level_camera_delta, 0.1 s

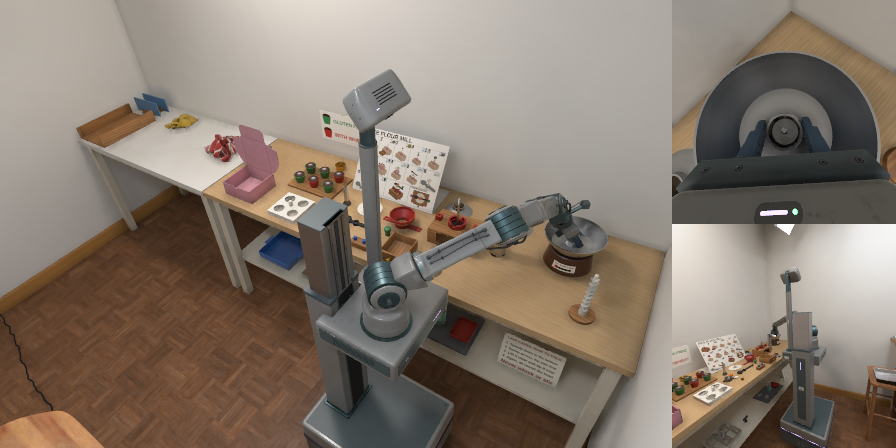R 753 1173 1218, 55 83 10, 16 0 -99, 50. Base. Camera 2069, -6 64 77, 100 10 0

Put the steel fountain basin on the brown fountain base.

R500505500500500500490 B500500500
